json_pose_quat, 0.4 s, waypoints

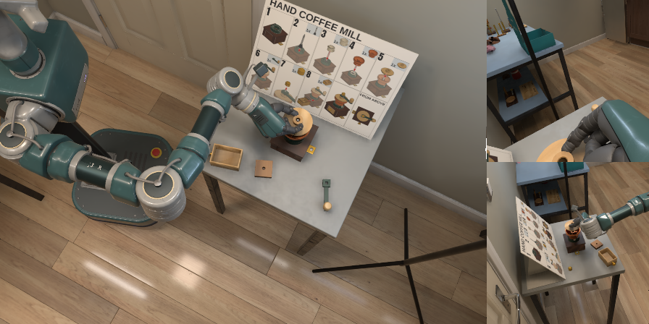R 668 42 168, 68 35 -64, 46 -89 0, 11, tips 15 29 124, 15 65 125, 7 45 64, -10 42 57, -22 42 51. Base. Camera 612 -424 1283, -6 28 -96, 99 15 -2
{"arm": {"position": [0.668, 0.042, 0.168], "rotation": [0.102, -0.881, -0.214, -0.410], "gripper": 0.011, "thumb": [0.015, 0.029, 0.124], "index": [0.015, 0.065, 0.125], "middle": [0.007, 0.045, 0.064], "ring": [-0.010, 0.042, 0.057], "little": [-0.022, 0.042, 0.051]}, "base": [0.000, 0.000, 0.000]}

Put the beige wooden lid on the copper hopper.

{"arm": {"position": [0.668, 0.042, 0.157], "gripper": 0.000, "thumb": [0.018, 0.036, 0.122], "index": [0.016, 0.058, 0.123], "middle": [0.007, 0.045, 0.063], "little": [-0.021, 0.042, 0.051]}}
